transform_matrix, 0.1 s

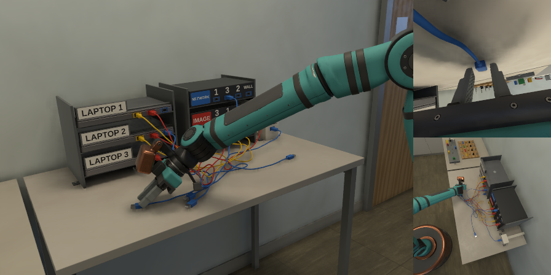R 565 620 21, 11 75 -65, -99 15 0, 28. Camera -329 789 471, 88 -37 -30, -40 -92 -5
matrix: -0.093 -0.989 0.112 0.565 -0.640 0.145 0.754 0.620 -0.762 -0.001 -0.647 0.021; gripper: 0.028

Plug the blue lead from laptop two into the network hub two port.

matrix: -0.093 -0.989 0.112 0.566 -0.635 0.145 0.759 0.621 -0.767 -0.001 -0.641 0.017; gripper: 0.000
